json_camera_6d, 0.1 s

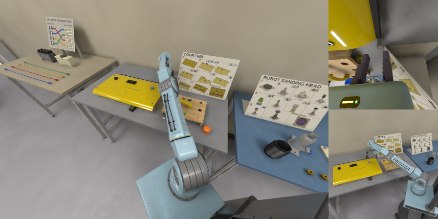R 57 -239 942, 27 69 67, 20 -72 67, 32. Head -30 47. Camera 595, 0 -68 -73
{"arm": {"position": [0.057, -0.239, 0.942], "rotation": [-0.941, 0.044, 0.337, 0.205, -0.718, 0.665], "gripper": 0.032}, "head": [-0.523, 0.821]}

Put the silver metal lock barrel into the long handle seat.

{"arm": {"position": [0.058, -0.230, 0.958], "rotation": [-0.941, 0.044, 0.337, 0.205, -0.718, 0.666], "gripper": 0.032}, "head": [-0.522, 0.821]}
